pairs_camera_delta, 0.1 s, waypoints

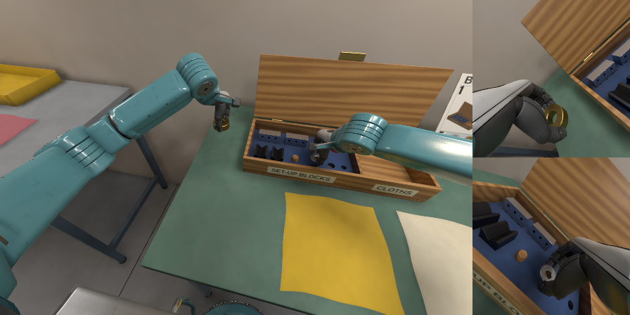R 260 -1 596, 0 65 76, 16 -75 64, 32, tips 15 22 124, 22 69 125, 4 69 125. L -45 -115 601, 0 66 75, -21 73 -65, 45, tips 15 -16 124, 21 -76 125, 4 -77 125. Base. Head 12 48. Camera 492, 0 -67 -74

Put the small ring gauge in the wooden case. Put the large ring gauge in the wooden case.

R: position x=+0 y=+2 z=+2 rotation rx=+0.0 ry=-0.4 rz=-0.5 grip=-15 thumb thumb_x=+2 thumb_y=+23 thumb_z=-6 index index_x=-1 index_y=-15 index_z=-4 middle middle_x=+0 middle_y=-9 middle_z=-2 | L: position x=+0 y=-1 z=-1 rotation rx=+0.4 ry=+0.0 rz=+0.0 grip=-15 thumb thumb_x=+1 thumb_y=-20 thumb_z=-4 index index_x=-1 index_y=+11 index_z=-2 middle middle_x=+0 middle_y=+8 middle_z=-2 | base forward=+0 left=+1 turn_left=+0.0
